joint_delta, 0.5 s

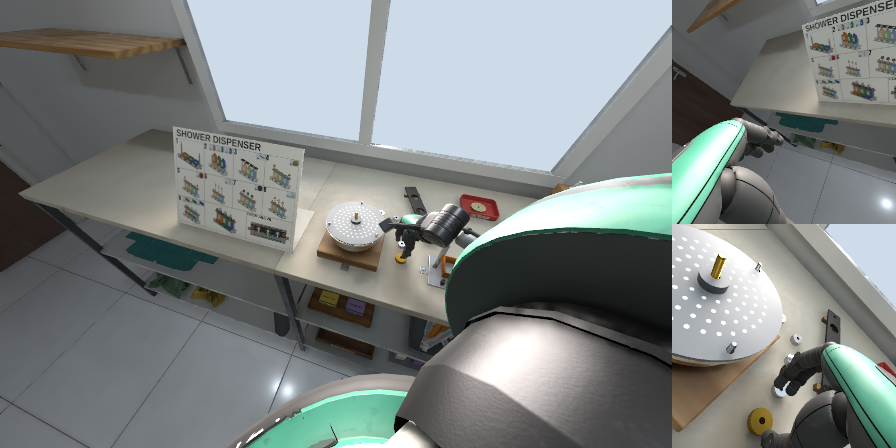R joints -43 40 27 136 18 -71 52, 306 -411 66, 1 0 -100, 82 -57 0, 43, tips 15 18 124, 24 76 126, 7 76 125, -10 40 66, -21 39 60. L joints 89 66 -53 132 79 -100 60, 380 196 391, 0 0 -100, -100 0 0, 96, tips 15 12 123, 21 -106 124, 4 -106 125, -13 -107 122, -28 -104 102. Torso joints 356. Base. Head -32 45. Camera 82 -43 555, 58 -37 -72, -53 -85 2

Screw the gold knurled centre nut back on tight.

R506490469481462508529501t500500500i500501500m500500500r500500500l500500500 L499501500501499501500500 B500500500
